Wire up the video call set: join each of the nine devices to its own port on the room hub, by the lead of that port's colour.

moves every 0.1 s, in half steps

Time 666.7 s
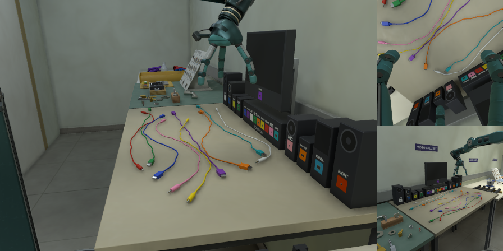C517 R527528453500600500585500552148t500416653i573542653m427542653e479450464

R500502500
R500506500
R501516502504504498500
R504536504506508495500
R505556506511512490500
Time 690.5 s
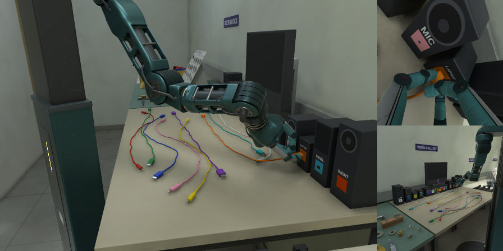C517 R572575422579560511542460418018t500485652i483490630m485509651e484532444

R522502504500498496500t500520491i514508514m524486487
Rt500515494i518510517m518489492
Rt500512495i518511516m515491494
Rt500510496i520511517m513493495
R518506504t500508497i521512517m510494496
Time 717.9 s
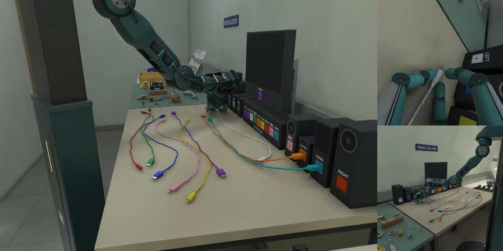C517 R535584588508559581589459520017t500484652i516509652m485509653e492535508

Rt500512496
Rt500507497m504496496
Rm503497498
Rt500505498m503497498
Rm503496498
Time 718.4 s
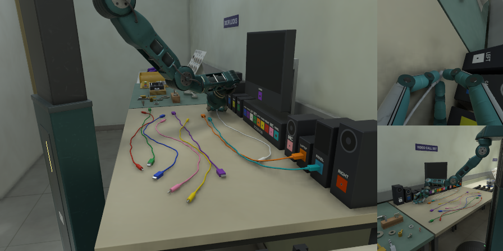C517 R535584588508559580589459520009t500490652i512507653m487507651e492535508

hold
hold
hold
R500496500
R500486500
R500472496
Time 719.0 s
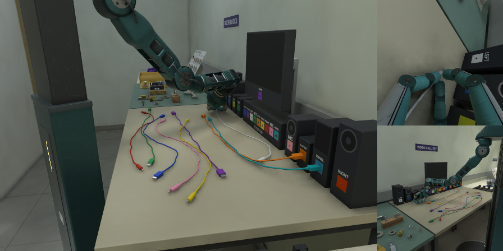C517 R535583587509559580589459520005t500493650i512507653m490506650e492535507

R499466494t500503499m502499499
R491468500500508500500m502499499
R478474509500518500500
R466482517500528500500
R457486522501536502500
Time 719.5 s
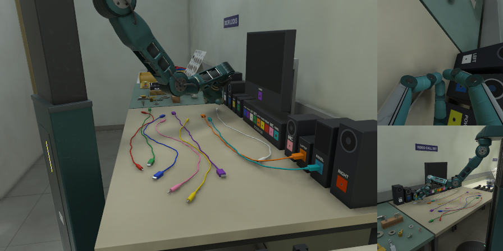C517 R531575588518559578591459510003t500495650i512507653m490506649e485540505

R454488523501538502500
R453488522500538500500
R454488519500538500500
R454488519500538500500
R458492519500536500500
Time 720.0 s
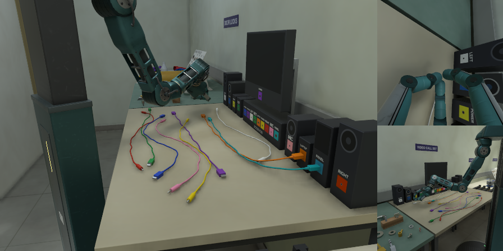C517 R520571593543560567589460479003t500495650i512507653m490506649e469548503

R463494516500532500500
R471494513503526501500
R478494509503518501500
R487498505500510500500
hold
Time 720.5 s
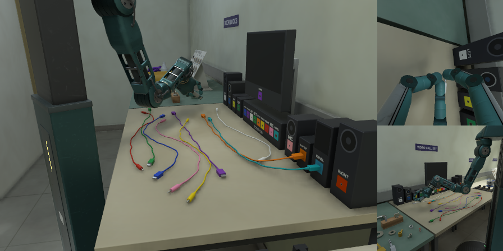C517 R513569596557559557582460460003t500495650i512507653m490506649e463550503

hold
hold
R506506495500494500500t500487503i504502500m494504503
R512508489500490500500t500486503m493504503
R521510483500484500500t500489502
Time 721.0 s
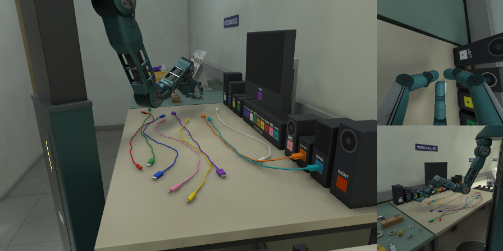C517 R514570596555559558583460462011t500488652i514508653m488507651e463550502

R525510478500480500500
R535514471500474500500
R539516467500468500500
R544518462500464500500
R545518460500464500500
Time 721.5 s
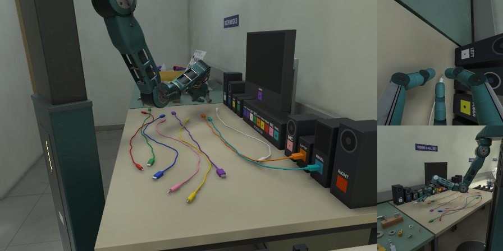C517 R523573588538559571590460485021t500481653i516509653m484509652e471548500

R545518460500464500500
R543516460500464500500
R537514466500468500500
R530512471500474500500
R522510478500482500500
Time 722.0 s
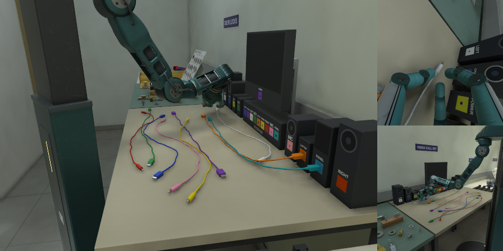C517 R531576579517559579591460510021t500481653i516509653m484509652e484543500

R516508483500488500500
R507506492499492498500
hold
R500502500
hold
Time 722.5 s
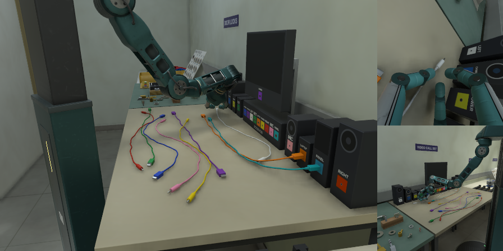C517 R534577576510559580590459518021t500481653i516509653m484509652e487541500

R501502502
R501506515
R502510530
R504514538
R505518540
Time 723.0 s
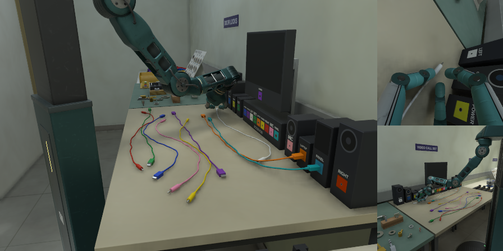C517 R534579582511559580590459518021t500481653i516509653m484509652e489539503

R505520536
R504522530
R502522517
R502520508
hold
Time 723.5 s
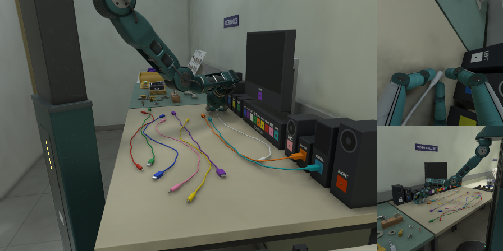C517 R535584588510558581590459518020t500482652i516509653m484509652e491535507

R500508500
hold
Rt500498500
Rt500507500i496498499m508495500
Rt500512500m516491492
Rt500510502
Rt500510500m511494493
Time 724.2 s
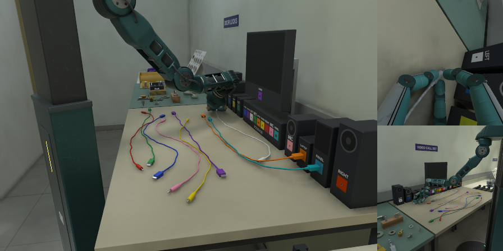C517 R535584588511559580590459518009t500488653i513508652m490506651e491535507

hold
Rt500508495
Rt500501495
hold
hold
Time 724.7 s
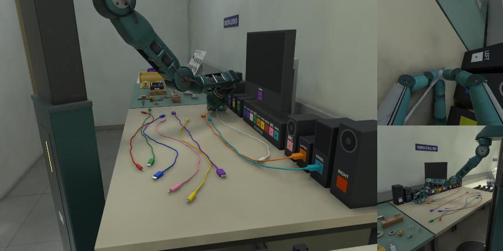C517 R535584588511558580590459518008t500487653i512507652m491505650e491535507

hold
hold
R500498500
R499490498
R499480498t500502500
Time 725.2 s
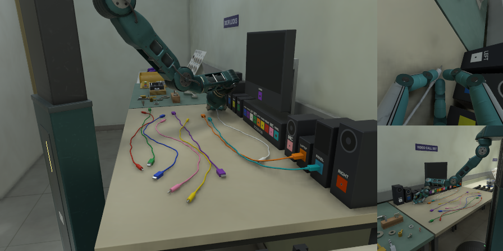C517 R535583588511559580590459518007t500487652i512507652m493504649e491536507

R499476494
R499472494
R499474494
R500484496
hold
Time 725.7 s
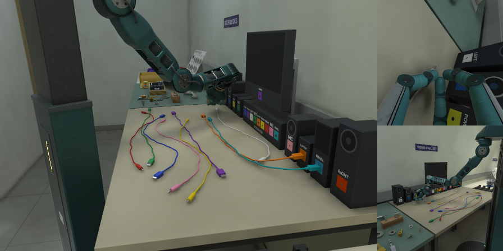C517 R535577587511559580590459518003t500488653i512507652m498501646e490537506

hold
hold
R497498490t500494499i504502500m486508506
R494496479
R489500465t500495500
R490504458
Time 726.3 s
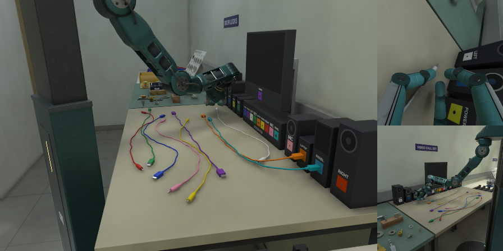C517 R534576583511559580590459518018t500482652i516509652m486508652e488539503

R495508460
R503510470
R503510483
hold
hold
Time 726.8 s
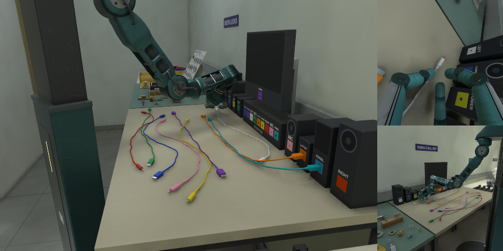C517 R534577576511559580590459518020t500481653i516509652m484509652e486542499

hold
hold
R502502504500496500500
R501502506501494502500
hold
R501502502500498500500
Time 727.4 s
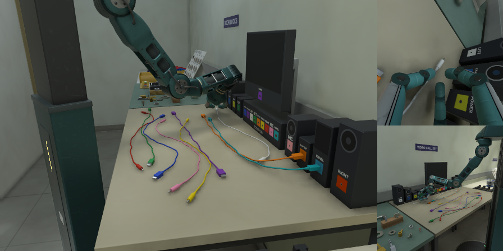C517 R534577577508559581589460520020t500481653i516509652m484509652e488540500

hold
hold
R497502499498502501500
R496502500498504501500
R496504502500504500500
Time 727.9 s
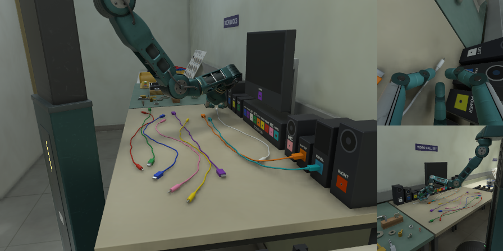C517 R533577577509559580590460519020t500481653i516509652m484509652e487541500

R498504501500504500500
R498504501500504500500
R500502500
hold
hold
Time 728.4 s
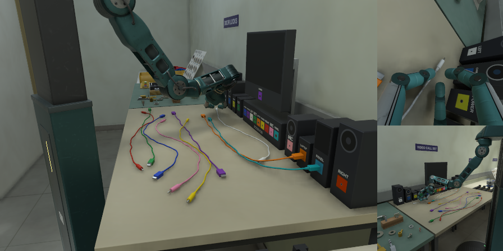C517 R533577577511559580590460517020t500481653i516509652m484509652e486542500

R504504516500498500500
R505508531500496500500
R507514541499496498500
R508518543501496497500
R505522538
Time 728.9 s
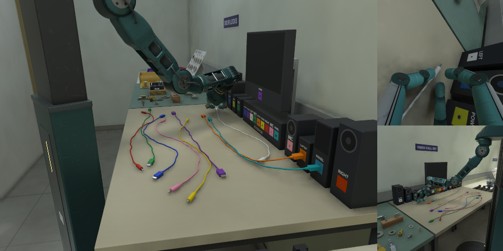C517 R535580586509559581589459520020t500481653i516509652m484509652e490537505

R503524528500498500500
R502524517
R502522508
hold
R500508500
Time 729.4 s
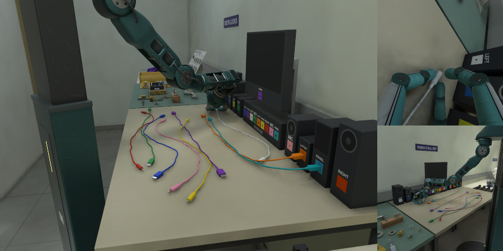C517 R535584589508558581589459521019t500483652i516509652m484509652e493534509

hold
Rt500498501
Rt500505501i496498500m504498500
Rt500510497m508495496
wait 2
Rt500504499m504497498
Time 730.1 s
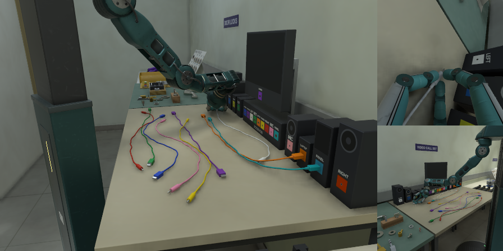C517 R535584589508559580589459521010t500489651i513507652m488507651e493534509

Rm504497498
Rm504497498
hold
hold
hold
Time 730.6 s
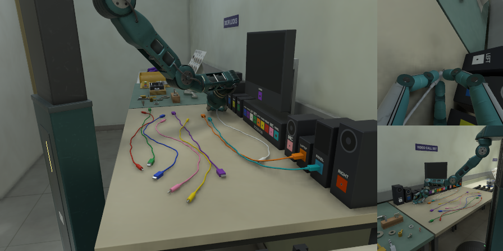C517 R535584589508559580589459521010t500489652i512507652m488507651e492534509

R500496500
R500488500
R501480497
R500474496t500503499
R499472494
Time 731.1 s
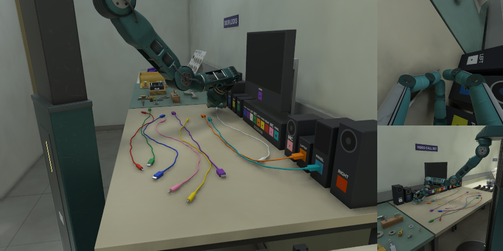C517 R535579588508559580589459521004t500493650i512507652m491505649e492535508

R499474494
R500484496
hold
hold
hold
Rt500493501i492495495m493504503
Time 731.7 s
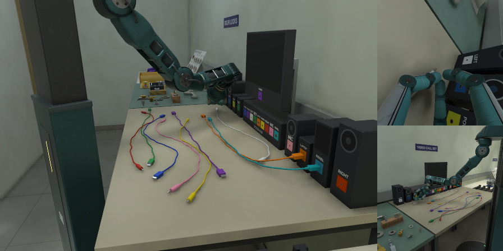C517 R535576587508559580589459521004t500493650i512507652m491505649e491535507

hold
Rt500492501i492495495m493504503
Rt500492501i492495494
Rt500494501i492496494
Ri493496494
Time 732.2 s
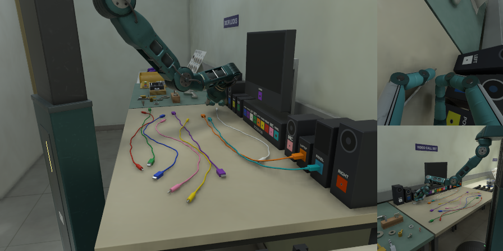C517 R535576587508559580589459521010t500481652i499499643m484510653e491535507

Ri493496494
Ri493496494
Ri494496494
Ri496498495
Ri497498496
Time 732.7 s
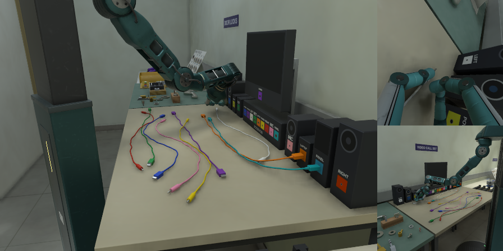C517 R535576587508559580589459521017t500480652i490494634m483510653e491535507

Ri498499496
R499502498
R499502489i499499497
R499504476i499499497
R497504463
R494504458
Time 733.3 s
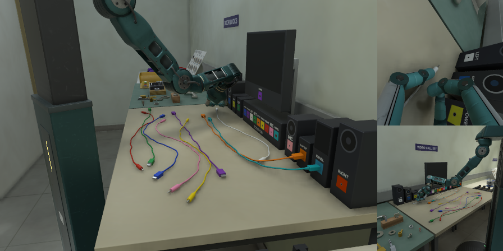C517 R534577583508559580589459521019t500480652i488493629m483510653e490538504

R495506462
R497504472
R499504485
hold
R500502500t500501500
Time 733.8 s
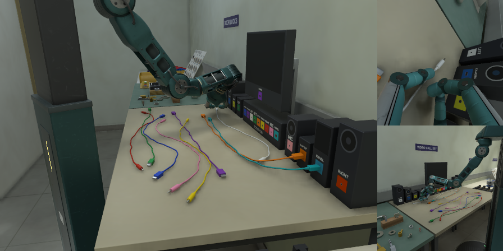C517 R534577577508559580589459521019t500480652i488493629m483510653e488540500

hold
R499502503t500500501
R502506517504500500500t500499500
R504512534511502499500
R505516545513502500500
R505518549513502500500
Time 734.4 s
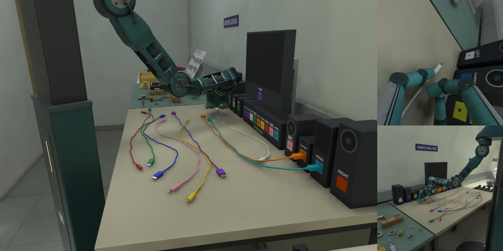C517 R534578581509555583589458518019t500480652i488493629m483510653e489539503

R505520545
R504524534
R503524519
R500522509
hold
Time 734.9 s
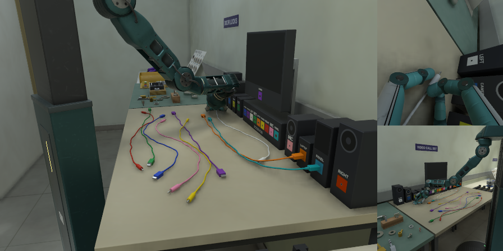C517 R535583590509551586589457516019t500480652i488493629m483510653e492535507

R499508498t500501500
Rt500504499m497501501
Rt500506497m496502501
Rt500503498m495503501
Rt500506500i500500499m502499501
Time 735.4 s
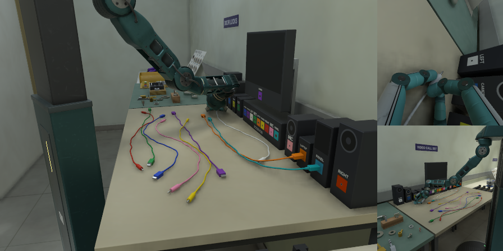C517 R535584591510551586589457515015t500485650i487493628m484509652e492535507

Rt500512496m511494494
Rt500517490
Rt500516491i500500501
R500506500500500500500
R500506500t500508496
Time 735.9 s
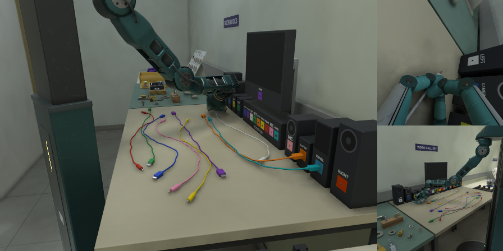C517 R535584590510551586589457515001t500500644i487493627m489506649e492535507

Rt500507496
hold
hold
hold
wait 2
Rt500492502m495503504
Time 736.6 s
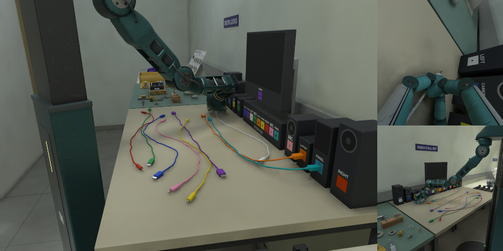C517 R535584590510550586589457515002t500500645i487493628m489506649e492535507

Rm495503503
Rt500492502
Rt500492501
Rt500492501
Rt500492501i501501501m499501501
